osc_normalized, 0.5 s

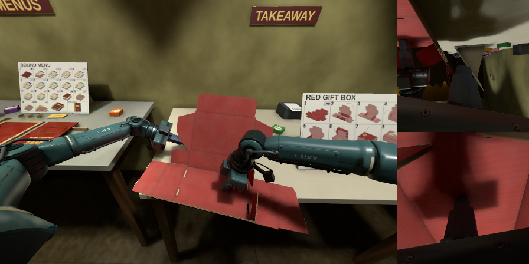R 436 27 17, 0 24 -97, -99 -12 -3, 0. L 551 211 87, 24 -90 -36, 95 15 27, 0. Base. Head 17 34. Camera 113 26 454, 80 24 -56, 29 -96 0

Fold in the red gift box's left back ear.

[0.000, 0.000, 0.000, 0.000, 0.000, 0.000, 1.00, 0.119, 0.315, -0.272, 0.019, 0.320, 0.126, 1.00, 0.000, 0.000, 0.000, 0.000, 0.000]
